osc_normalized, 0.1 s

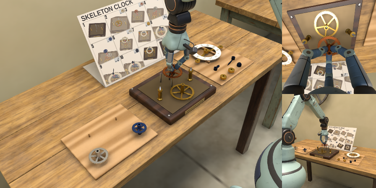R 443 -158 135, 4 2 -100, 81 59 4, 8, tips 0 -12 147, 11 6 147, -10 6 147. Base. Camera 60 620 758, 42 -62 -66, -84 -54 -3

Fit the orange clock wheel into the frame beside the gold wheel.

[0.001, 0.000, -0.018, 0.000, 0.000, 0.000, 1.00, 0.000, 0.000, 0.000, 0.000, 0.000, 0.000, 0.000, 0.000, 0.000, 0.000, 0.000, 0.000]
